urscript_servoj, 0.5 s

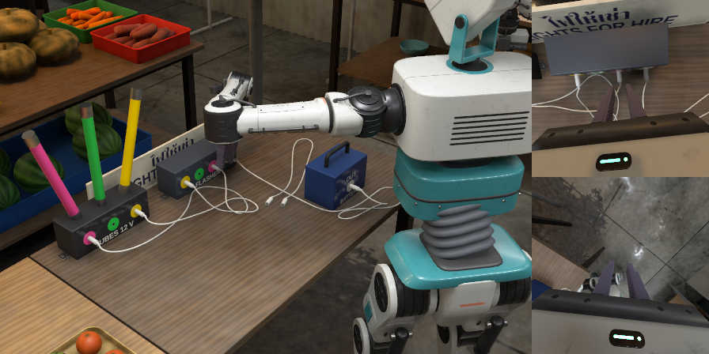R joints 102 55 -87 102 -80 101 -112, 450 -281 232, 0 0 -100, -35 -94 0, 30. L joints 108 92 -118 109 74 -75 64, 392 523 80, 16 16 -97, 69 -72 0, 27. Torso joints 361. Base. Camera -1239 670 1068, 83 -14 -54, -16 -99 0
servoj([1.7882, 0.9643, -1.5205, 1.7736, -1.3972, 1.7682, -1.9574]) # right
rq_move(196) # right
servoj([1.8866, 1.5980, -2.0522, 1.8988, 1.2964, -1.3132, 1.1189]) # left
rq_move(202) # left
set_torso([0.361])
set_base([0.000, 0.000, 0.0000])

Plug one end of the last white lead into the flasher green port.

servoj([1.8124, 1.5238, -2.0252, 2.0240, 1.2981, -1.4974, 1.9782]) # left
rq_move(196) # left
set_base([0.000, 0.000, -0.0001])
